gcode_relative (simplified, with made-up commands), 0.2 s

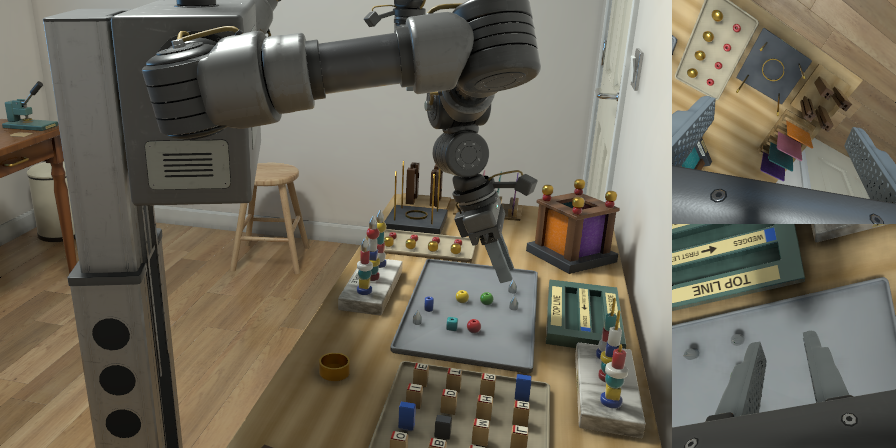R 538 -130 109, 38 -14 -91, -34 -94 0, 33. L 447 380 333, 0 0 -100, 0 100 0, 110. Camera 200 -1146 592, 6 93 -36, 100 -6 0

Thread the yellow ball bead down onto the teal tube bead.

T1 G91 G1 X-19.1 Y37.6 Z-21.9
